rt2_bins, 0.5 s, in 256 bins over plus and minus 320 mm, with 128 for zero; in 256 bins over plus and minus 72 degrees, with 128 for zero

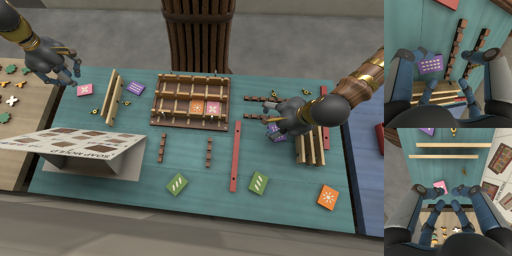R 427 -447 987, 1 0 -100, 71 -70 0, 30, tips 0 -25 178, 25 0 179, 0 25 179, -25 0 179. L 490 378 882, -29 -8 -95, -47 -85 22, 95, tips 0 57 179, 57 0 179, 0 -57 179, -57 0 179. Base. Camera 804 115 1604, -32 -9 -94, -11 99 -6

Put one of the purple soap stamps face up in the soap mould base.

0 128 128 128 128 128 128 215 128 128 128 128 128 128 128 128 128 128 128 128 128 128 127 128 129 132 131 128 128 128 128 128 128 128 128 128 128 128 128 128 128 128
